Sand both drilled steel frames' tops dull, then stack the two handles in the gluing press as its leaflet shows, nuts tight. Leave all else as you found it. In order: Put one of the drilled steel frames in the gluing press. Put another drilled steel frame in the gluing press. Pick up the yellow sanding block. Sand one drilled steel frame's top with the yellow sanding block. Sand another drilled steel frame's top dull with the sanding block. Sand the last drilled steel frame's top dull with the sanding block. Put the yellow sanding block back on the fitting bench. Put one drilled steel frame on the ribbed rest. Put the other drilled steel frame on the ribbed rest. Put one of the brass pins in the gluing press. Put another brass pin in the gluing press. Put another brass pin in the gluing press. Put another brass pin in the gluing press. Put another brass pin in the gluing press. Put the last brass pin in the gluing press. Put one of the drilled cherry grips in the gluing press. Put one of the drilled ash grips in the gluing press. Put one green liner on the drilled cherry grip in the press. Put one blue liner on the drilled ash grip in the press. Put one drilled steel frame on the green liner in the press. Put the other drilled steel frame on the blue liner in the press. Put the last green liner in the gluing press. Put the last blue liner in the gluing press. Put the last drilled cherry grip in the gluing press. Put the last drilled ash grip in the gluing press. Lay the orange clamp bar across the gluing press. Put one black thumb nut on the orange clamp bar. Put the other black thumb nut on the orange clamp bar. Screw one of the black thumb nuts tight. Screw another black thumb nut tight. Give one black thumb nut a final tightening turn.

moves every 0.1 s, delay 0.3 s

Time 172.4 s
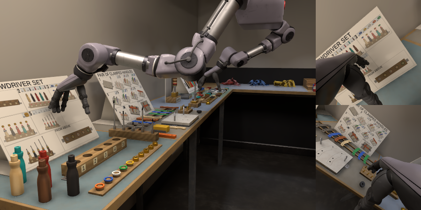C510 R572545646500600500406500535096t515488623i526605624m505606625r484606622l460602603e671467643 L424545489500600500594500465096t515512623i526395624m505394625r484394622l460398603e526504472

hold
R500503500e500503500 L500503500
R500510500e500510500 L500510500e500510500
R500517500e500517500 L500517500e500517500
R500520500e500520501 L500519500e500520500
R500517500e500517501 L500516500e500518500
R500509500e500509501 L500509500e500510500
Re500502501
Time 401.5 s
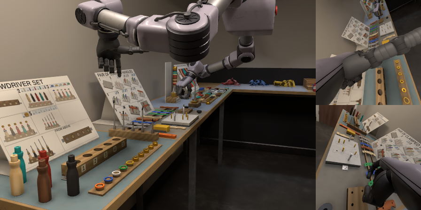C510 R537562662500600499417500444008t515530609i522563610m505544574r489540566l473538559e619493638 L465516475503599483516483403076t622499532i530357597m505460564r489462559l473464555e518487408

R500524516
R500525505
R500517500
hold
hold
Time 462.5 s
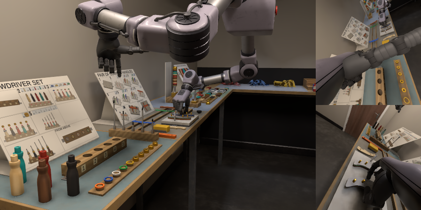C510 R532576613500600500441500419010t515528609i522561610m505545563r488543555l472540551e617513615 L465516475503598483516483403076t622499532i530357597m505460564r489462559l473464555e518487408

Rt501495500i501507500m500499507r500497506l501498505
Ri501506500m500498507r500498507l501498506
Rt500499500m500500506r500498507l500499505
Rm500500505r500499505l500499503
R500498500l500500502
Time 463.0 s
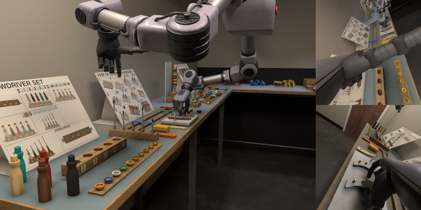C510 R532576613500600500441500419016t515524609i523567610m505544568r488541559l473539554e617513615 L465516475503598483516483403076t622499532i530357597m505460564r489462559l473464555e518487408

R500488500
R500477501r500500501l500500501
R499467504
R498463508
R496470514
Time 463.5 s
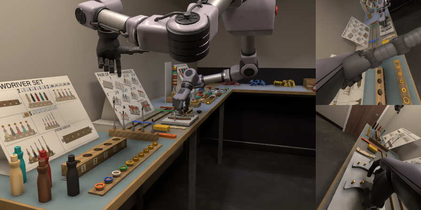C510 R532573613500600500441500419017t515524609i523569610m505543574r489540565l473538559e618512616 L465516475503599483516483403076t622499532i530357597m505460564r489462559l473464555e518487408

R495482516
R497492511
hold
hold
hold
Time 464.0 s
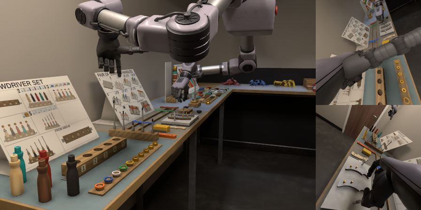C510 R530559618500600500441500419017t515524609i523569610m505543574r489540566l473538559e618506625 L465516475503599483516483403076t622499532i530357597m505460564r489462559l473464555e518487408

R499500500500499500500
B507495500
R500500500 B519486500
B533476500
B542469499
B545467499
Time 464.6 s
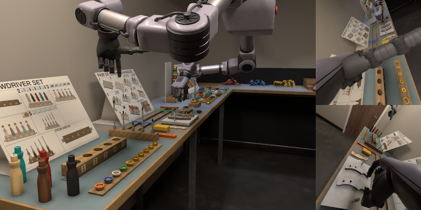C510 R530559619500600500442500418017t515524609i523569610m505543574r489540566l473538559e617506626 L464516476503598483516483403076t622499532i530357597m505460564r489462559l473464555e517487408

B542470500
B533476500
B521485500
hold
hold
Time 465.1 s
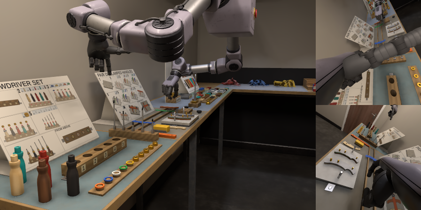C510 R516559641500600500442500419017t515524609i523569610m505543574r489540566l473538559e604505647 L451516497503599483516483403076t622499532i530357597m505460564r489462559l473464555e504487429

hold
hold
hold
hold
R496500516500499500500
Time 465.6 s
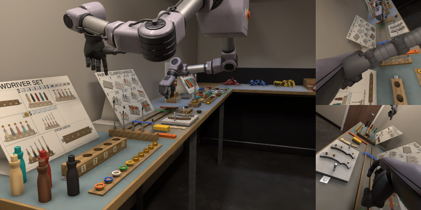C510 R513559645500600500442500419017t515524609i523569610m505543574r489540566l473538559e601505652 L447516502503598483516483403076t622499532i530357597m505460564r489462559l473464555e500487434

R492501533
R489504543500498500500
R490511540500498500500
R493521526
R497530511
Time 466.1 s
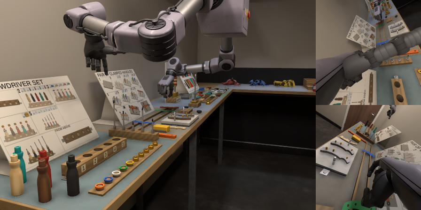C510 R510559654500600500443500418017t515524609i523569610m505543574r489540566l473538559e597505654 L447516502503599483516483403076t622499532i530357597m505460564r489462559l473464555e500487434

R499533502
R500530500
R500518500
hold
R500501500
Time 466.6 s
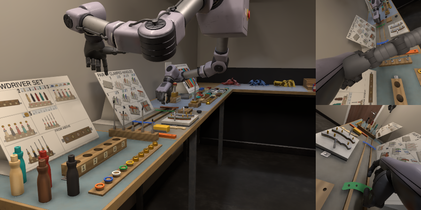C510 R508572664500600499444499417017t515524609i523569610m505543574r489540566l473538559e587508653 L447516502503598483516483403076t622499532i530357597m505460564r489462559l473464555e500487434

hold
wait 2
R499508500
R499516500
R499518499
R500514500
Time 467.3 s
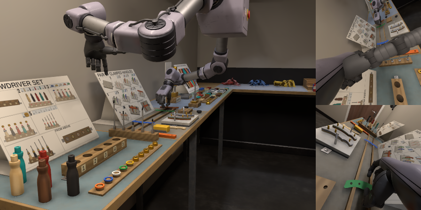C510 R508575663500600500444500417017t515524609i523569610m505543574r489540566l473538559e586509651 L447516502503599483516483403076t622499532i530357597m505460564r489462559l473464555e500487434

R500508500
hold
hold
hold
Rt501502499i500498499
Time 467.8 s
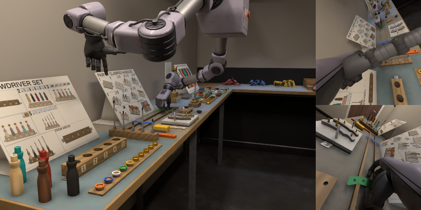C510 R508582663500600500444500417017t515524609i523569610m505543574r489540566l473538559e583511649 L447516502503598483516483403076t622499532i530357597m505460564r489462559l473464555e500487434

Rt501505499i500494499
hold
Rt500503500i500495500
Ri500496500
Rt500501500i500498500
Rt500499499
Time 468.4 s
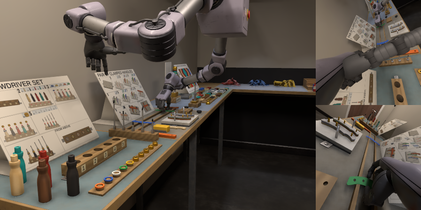C510 R508582663500600500444500417010t516528608i522564609m505543574r489540566l473538559e583511649 L447516502503599483516483403076t622499532i530357597m505460564r489462559l473464555e500487434

Rt500502499i500497499m500500498r500500498l500500498
Ri500497498m500500497r500500497
Rt501504499i500496498m500500497l500500497
R500498500i500496499m500500497r500500497
R500484500m500500497l500500498
R500468499t501504499r500501498l500501498
R502457492t500505499i499496499m500500498r500501498
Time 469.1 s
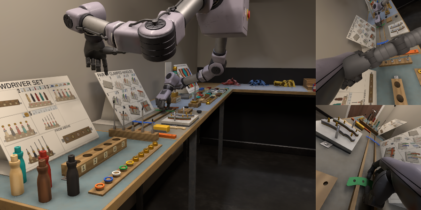C510 R508582663500600500444500417009t516528608i522561609m505543571r489540563l473538557e583511649 L447516502503599483516483403076t622499532i530357597m505460564r489462559l473464555e500487434

R505455481
R510469465
R513486453
R514497445
R514499443
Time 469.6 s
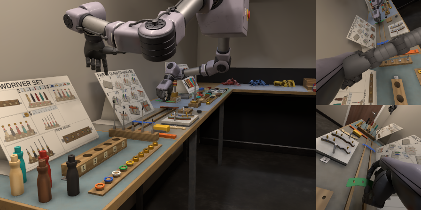C510 R509564658500600501444500417008t515529608i522560610m505543567r488541560l473539555e591507653 L447516502503599483516483403076t622499532i530357597m505460564r489462559l473464555e500487434

R514500444
R514500444499501500500
R514500445
R515500444
R514500445
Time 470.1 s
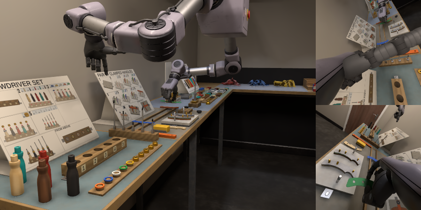C510 R517563631500600501444500417008t515529609i522560610m505543567r488541560l473539555e604509645 L447516502503598483516483403076t622499532i530357597m505460564r489462559l473464555e500487434

R513501447
R511507457
R508515471
R504521485
R501522495
